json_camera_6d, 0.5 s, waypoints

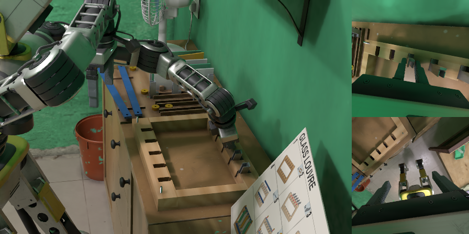R -177 -63 1328, -5 87 50, -18 48 -86, 110. L 158 70 1638, 20 52 83, 19 81 -55, 23. Base. Camera 941, 5 -87 -50
{"right": {"position": [-0.177, -0.063, 1.328], "rotation": [0.982, 0.132, -0.134, -0.182, 0.482, -0.857], "gripper": 0.110}, "left": {"position": [0.158, 0.070, 1.638], "rotation": [0.961, -0.268, -0.062, 0.190, 0.811, -0.554], "gripper": 0.023}, "base": [0.000, 0.000, 0.000]}

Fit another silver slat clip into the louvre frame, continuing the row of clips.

{"right": {"position": [-0.177, -0.063, 1.328], "rotation": [0.982, 0.132, -0.134, -0.182, 0.483, -0.857], "gripper": 0.110}, "left": {"position": [0.158, 0.043, 1.613], "rotation": [0.963, -0.264, -0.057, 0.189, 0.808, -0.559], "gripper": 0.023}, "base": [0.000, 0.000, 0.000]}
